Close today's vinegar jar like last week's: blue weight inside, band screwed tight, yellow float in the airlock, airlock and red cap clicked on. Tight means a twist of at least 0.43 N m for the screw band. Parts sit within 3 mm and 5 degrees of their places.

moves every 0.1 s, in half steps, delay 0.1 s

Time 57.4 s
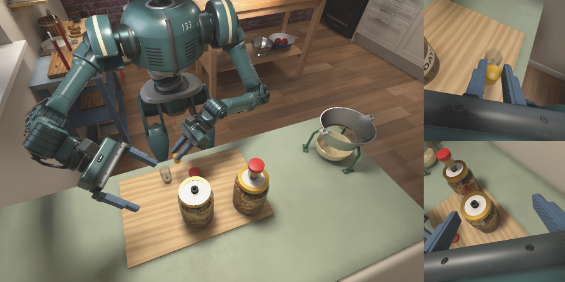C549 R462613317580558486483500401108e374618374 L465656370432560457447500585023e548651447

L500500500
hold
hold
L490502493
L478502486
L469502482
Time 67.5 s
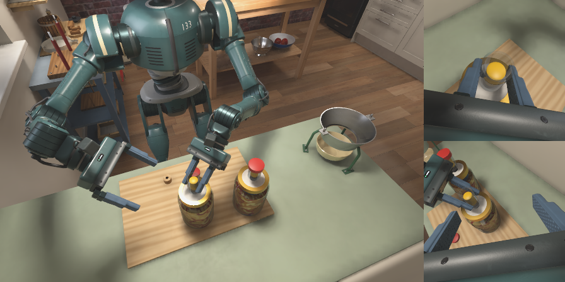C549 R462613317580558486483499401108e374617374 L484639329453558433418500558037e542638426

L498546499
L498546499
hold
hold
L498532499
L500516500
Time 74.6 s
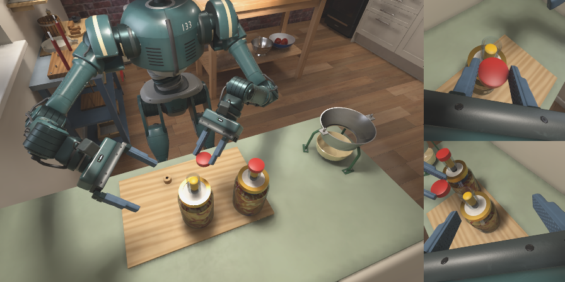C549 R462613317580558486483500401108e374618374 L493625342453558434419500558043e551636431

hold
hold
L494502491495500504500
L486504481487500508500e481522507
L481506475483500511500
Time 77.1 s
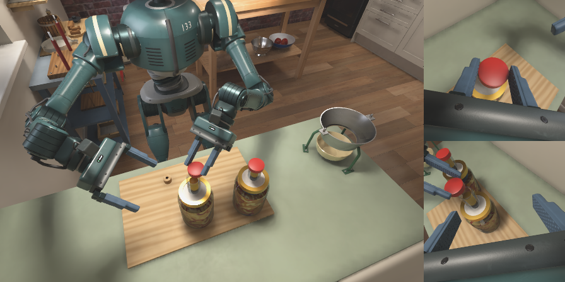C549 R462613317580558486483500401108e374618374 L490624337453558433418500557043e548635427

L524504535
L512504518
L504502505
hold
hold
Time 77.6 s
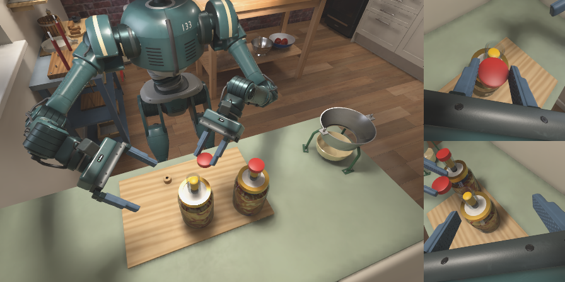C549 R462613317580558486483500401108e374618374 L494624342453558433418500558043e551637431

L492502490493500503500
L484504480487500508500
L480508472485500512500
L480508472485500512500
L480508472490500508500
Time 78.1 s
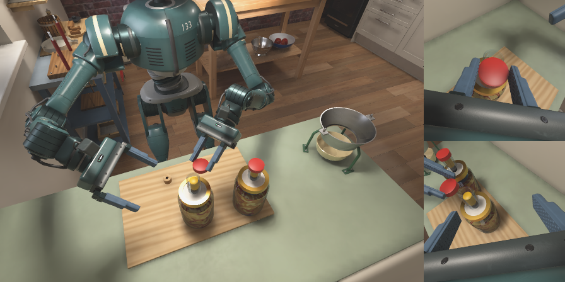C549 R462613317580558486483500401108e374618374 L490626337449547428418500558043e547641432

L482508473
L484506480
L490506486
L492504490
L496504492501500498500
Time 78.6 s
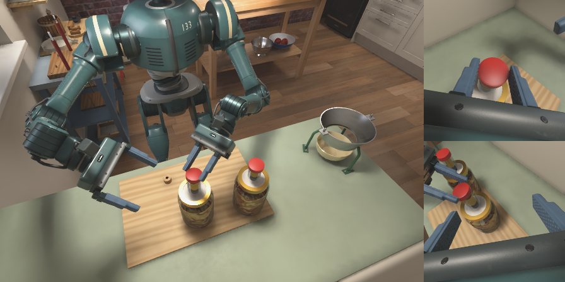C549 R462613317580558486483500401108e374618374 L486628331449546427418500558043e544640429

L496506495509500494500e489490483
L498506496517500489500
L497508498518500488500
L498510499513500492500
L498510499508500496500
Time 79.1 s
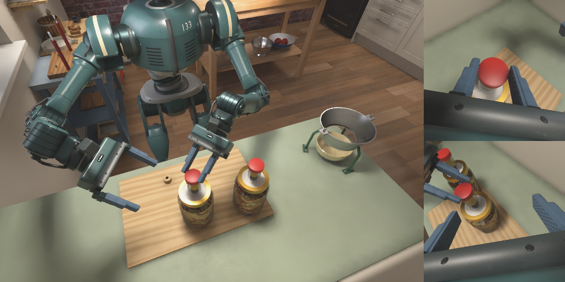C549 R462613317580558486483500401108e374618374 L486628331453556432418501557043e542636424

hold
hold
L501492503
L506474509
L522472532
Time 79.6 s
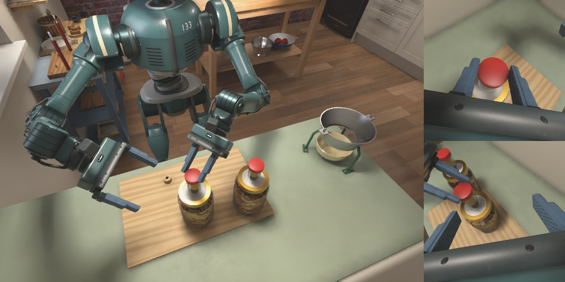C549 R462613317580558486483500401108e374618374 L486625331453558434418500558043e543634423

L538488552
L537502549
L526504534
L512504518
hold
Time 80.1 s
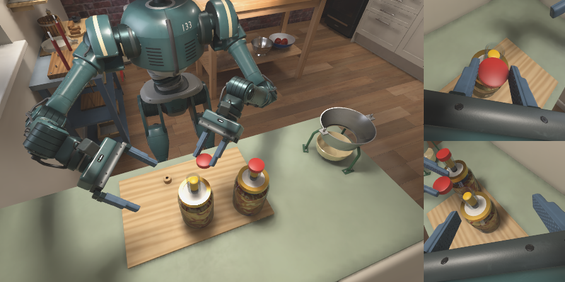C549 R462613317580558486483500401108e374618374 L494624342453558433418500557043e551637431

hold
L500500500
L498500499
L492502490492500504500
L484504480487500508500
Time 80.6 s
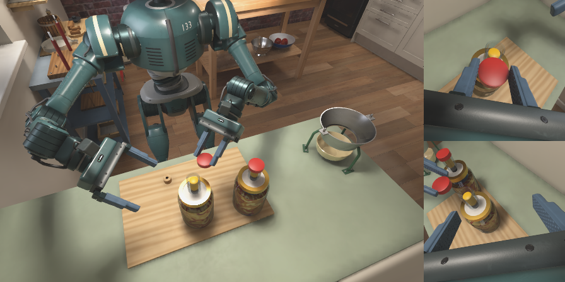C549 R462613317580558486483500401108e374618374 L493625341452556432418500558043e550638431

L481506475485500512500
L480506472486500510500
L480508472491500506500
L481508475
L486508481
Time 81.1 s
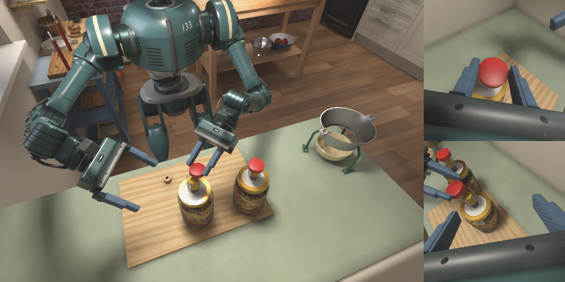C549 R462613317580558486483500401108e374618374 L487627334449546428418500558043e545641430

L490506486
L493504488
L494502491
L496504495509500494500
L498506496517500489500
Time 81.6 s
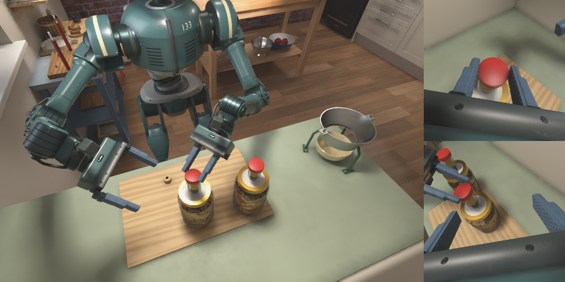C549 R462613317580558486483500401108e374618374 L486628331450549429418500558043e543639428

L498508499517500489500
L500510500513500492500
hold
L500510500504500498500
hold
